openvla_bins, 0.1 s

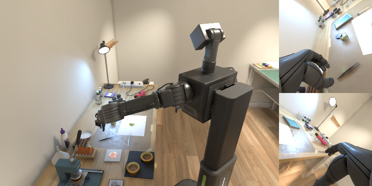R 274 118 1447, -16 68 71, -47 -69 55, 81, tips 13 -10 103, 20 89 104, 6 90 105, -9 34 55, -18 33 50. L -266 256 1271, -2 90 44, 44 40 -80, 25, tips 13 -20 104, 20 -58 105, 5 -58 105, -8 -34 55, -18 -33 50. Base. Camera 1693, -3 -89 -46

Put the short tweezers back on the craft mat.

done
